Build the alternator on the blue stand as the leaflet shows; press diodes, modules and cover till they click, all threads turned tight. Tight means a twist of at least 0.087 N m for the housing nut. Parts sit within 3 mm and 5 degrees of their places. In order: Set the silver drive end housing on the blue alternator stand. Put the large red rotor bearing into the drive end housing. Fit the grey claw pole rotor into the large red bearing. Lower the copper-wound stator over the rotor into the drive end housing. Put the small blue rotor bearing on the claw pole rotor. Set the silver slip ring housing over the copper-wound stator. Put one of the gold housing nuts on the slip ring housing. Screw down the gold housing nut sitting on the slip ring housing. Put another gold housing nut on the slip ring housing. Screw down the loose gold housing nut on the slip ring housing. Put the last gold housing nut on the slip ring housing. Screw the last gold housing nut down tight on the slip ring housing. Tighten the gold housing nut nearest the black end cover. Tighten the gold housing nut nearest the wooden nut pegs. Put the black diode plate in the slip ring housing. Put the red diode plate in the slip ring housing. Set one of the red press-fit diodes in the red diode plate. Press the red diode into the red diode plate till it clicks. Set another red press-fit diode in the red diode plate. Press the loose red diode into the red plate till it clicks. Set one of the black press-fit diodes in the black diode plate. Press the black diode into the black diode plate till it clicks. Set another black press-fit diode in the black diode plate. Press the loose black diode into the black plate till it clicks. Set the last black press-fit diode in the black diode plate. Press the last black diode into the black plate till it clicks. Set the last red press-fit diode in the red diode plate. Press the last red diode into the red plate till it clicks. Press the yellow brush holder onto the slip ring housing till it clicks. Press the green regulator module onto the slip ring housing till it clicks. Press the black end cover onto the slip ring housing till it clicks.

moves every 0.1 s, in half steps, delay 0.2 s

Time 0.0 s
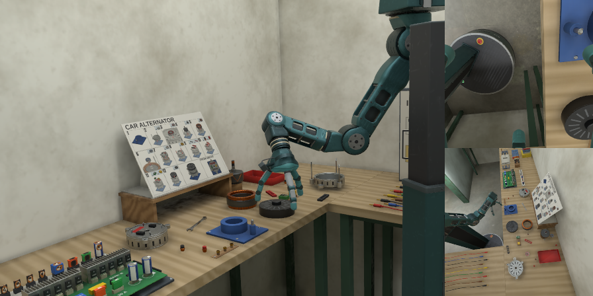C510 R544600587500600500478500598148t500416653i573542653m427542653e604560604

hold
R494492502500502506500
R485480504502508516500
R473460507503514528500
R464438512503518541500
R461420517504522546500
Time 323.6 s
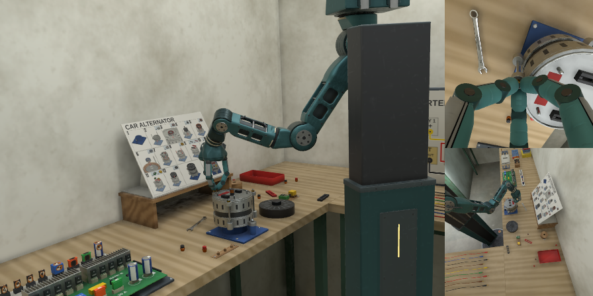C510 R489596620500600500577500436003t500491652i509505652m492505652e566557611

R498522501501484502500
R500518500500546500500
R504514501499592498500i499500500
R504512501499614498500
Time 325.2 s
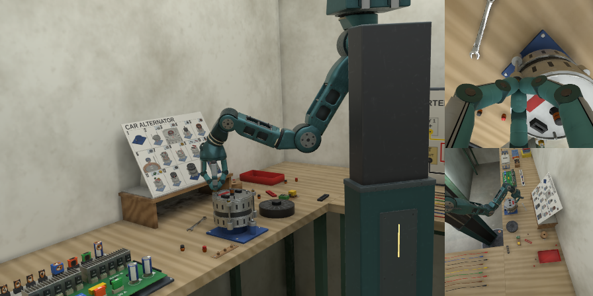C510 R489596620500600500592500461003t500490653i508505652m491505652e568558613

hold
R502512499
R502522499500508500500
R502518499499548498500
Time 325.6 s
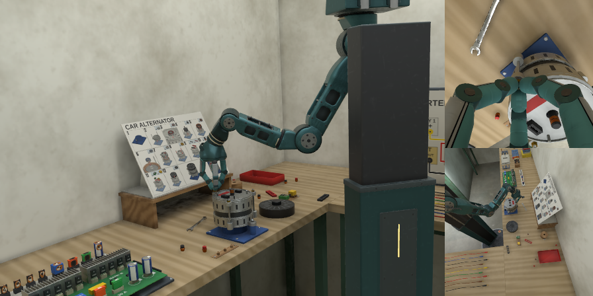C510 R489597620499600500593500462003t500490652i508505652m491505652e569558613

R502514501499592498500
R502512501501614498500
R502510501501618498500
R502510499499618498500t500503499m502499501
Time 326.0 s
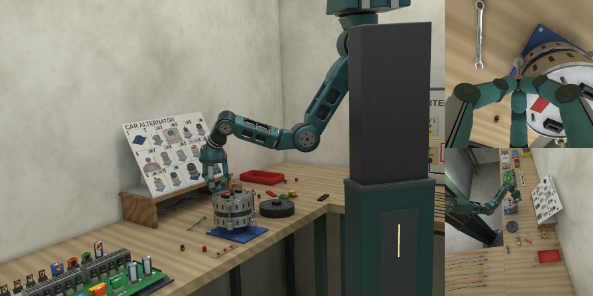C510 R489598620499600500558500419006t500488653i509505652m490506652e563555610

R500506500501602498500i501501502
R500496500501522498500i502501502m503498500
R501488502501436498500
R502488501502392499500t500502499m503498499
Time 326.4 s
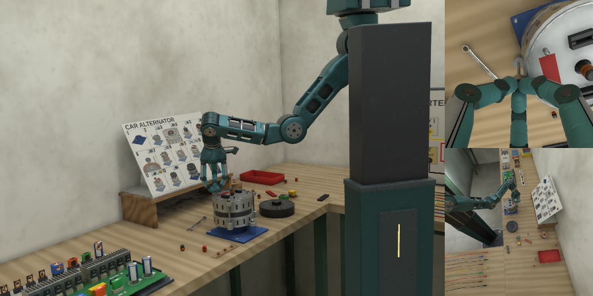C510 R489597620499600499505499400005t500490653i508505652m490506654e555549608

R504492501500384500500
R504498501500384500500t500499500m500500499
R501502502501392502500
R499514502501432502500m499501500
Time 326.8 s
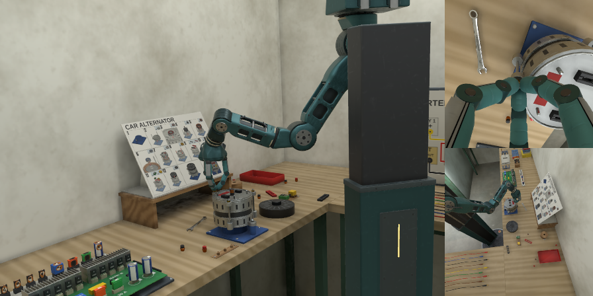C510 R489596620501600500577499436002t500491652i509505653m492504653e565556611

R499522502500484500500
R502518499500546500500
R504516501499594498500
R502514501499614498500
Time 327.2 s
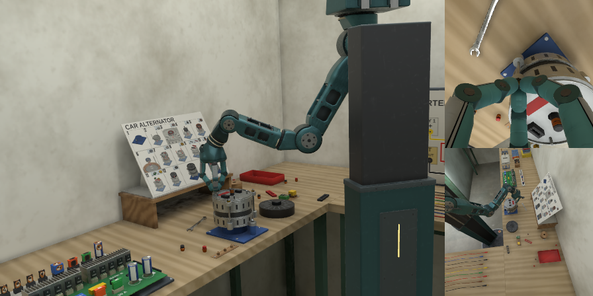C510 R489597620499600500586500449004t500489652i509505653m492505652e568558612

R501512502501618498500
R502510499501620498500t500502500
R502506499501606498500t500501500i501500500
R500498500501524498500m503498500
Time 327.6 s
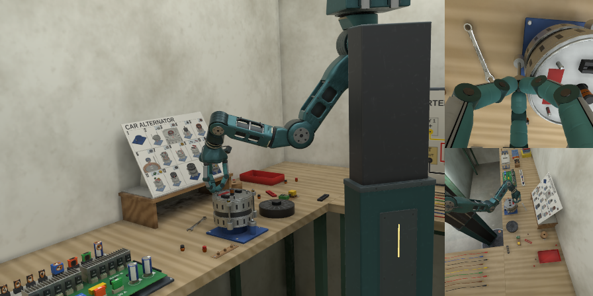C510 R489598620499600499519499402005t500489653i507504652m489506653e557551609

R500488500501436498500i502501501
R502486501502394499500m503498499
R505492503502384501500m501499499
R505498503500384500500
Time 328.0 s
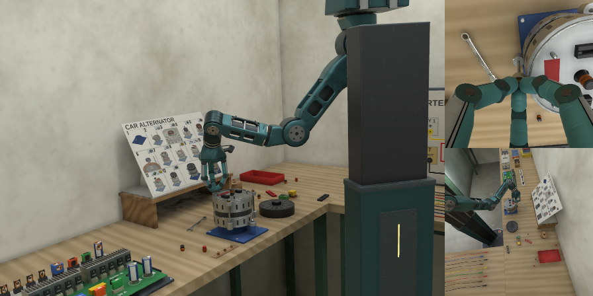C510 R488596620500600499543499410004t500490653i509505652m492505653e560553609

R502502501500392500500
R498514501501432502500m499501500
R498524501501484502500
R501518502500546500500
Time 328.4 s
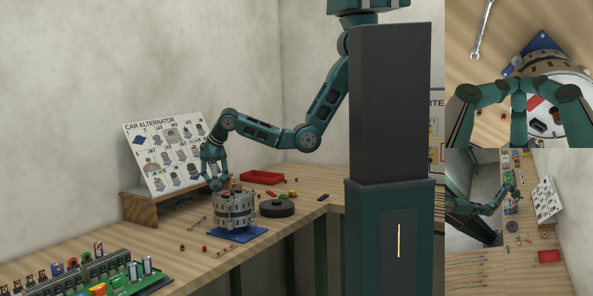C510 R489597620500600500592500461003t500490653i509505653m492505652e568558613

R504514501499592498500
R504512501499614498500i499500500
R502510501501620498500
R502510499501620496500t500502499m502499501
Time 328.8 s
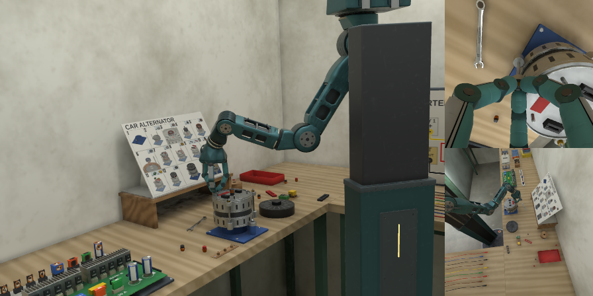C510 R489598620499600499559500419006t500489653i509505652m490506652e564555610

R502506493499604498500
R501496489501524498500i498499499m505497500
R500488484501436498500m506497499
R501490489501394498500
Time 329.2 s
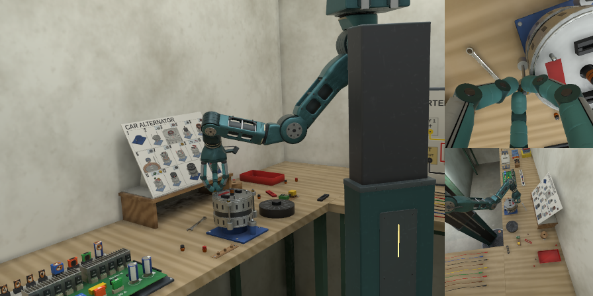C510 R489597622499600499505499400006t500490652i510506653m489506654e555549609

R504494499500386500500
R506498507500386500500m500500499
R504500507501392502500m499501500
R499500504501432502500
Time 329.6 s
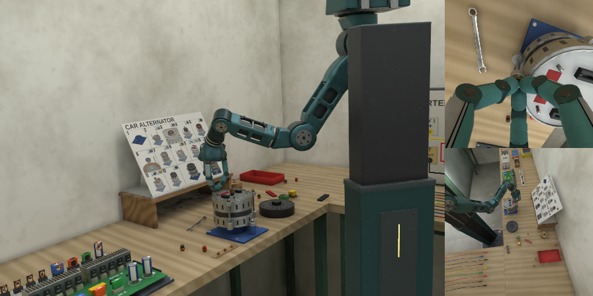C510 R489596619501600500577499436002t500490652i509505653m493504653e565556611

Rt500499500
hold
R500502500500500500500
R502500501
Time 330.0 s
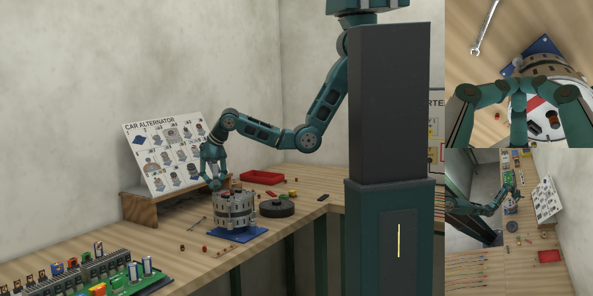C510 R489596620500600500593500462003t500490652i508505653m492505653e568558613

R502502501
R500512500
R499522498500508500500
R501518498499548498500
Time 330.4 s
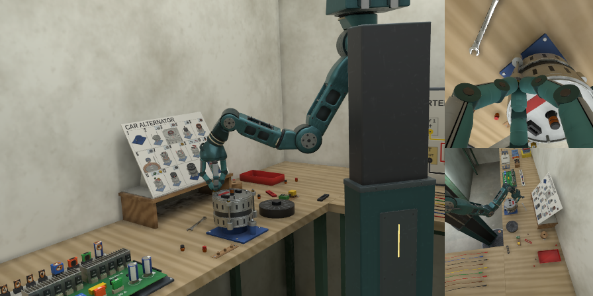C510 R489597620500600500593500462003t500490652i508505653m492505652e569558613

R502516501499592498500m498501501
R499516502501614498500t500501500
R499514502501618498500t500502500m497502502
R501512502501618498500i501501500
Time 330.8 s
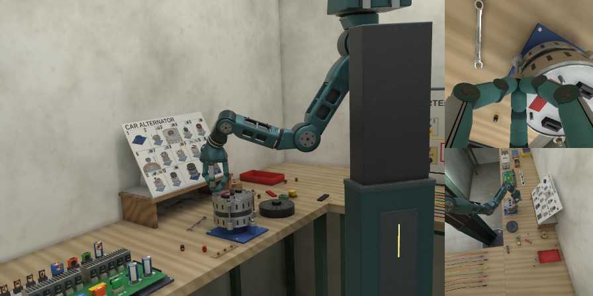C510 R489597620499600499558500419003t500489652i508505652m492504651e563555610

R501508502501602498500m498501503
R501496502501522498500t500501500
R502488501501436498500i502501502
R502488499500394500500m502499500
